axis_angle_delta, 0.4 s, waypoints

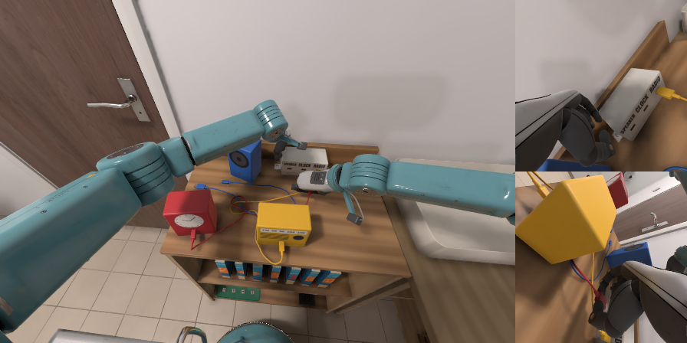R 521 -115 53, 40 -16 -90, 27 96 -5, 5, tips 17 32 106, 23 60 108, 6 45 62. L 634 -21 86, 0 0 -100, -97 25 0, 10, tips 17 -29 106, 18 -65 108, 6 -43 74. Base. Head 6 49. Camera 152 8 543, 66 7 -75, 10 -100 0

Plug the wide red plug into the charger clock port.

right position: 3.7 1.2 -1.7; rotation: -0.03 0.00 1.00 12.7; gripper: 0.0; thumb: 0.2 1.1 -0.6; index: -0.3 -1.1 -0.6; middle: 0.0 0.0 -0.1
left position: 0.0 0.0 0.0; rotation: -0.26 0.12 -0.96 0.1; gripper: 1.0; thumb: 0.0 0.0 0.0; index: -0.1 0.0 0.0; middle: 0.0 0.0 0.0
base: 0.0 0.0 0.0
head: -0.1 0.0
